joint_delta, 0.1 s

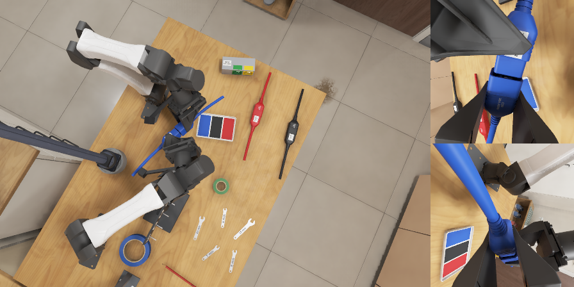R joints 53 26 78 42 37 25, 211 144 1055, -43 75 -50, -46 30 84, 27. L joints -2 -41 127 65 67 68, 241 201 1054, 46 -38 -80, -75 32 -58, 38. Camera 402 66 1916, -5 14 -99, 94 35 0

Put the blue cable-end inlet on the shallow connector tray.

R500505491503500500490 L500500500500500500490
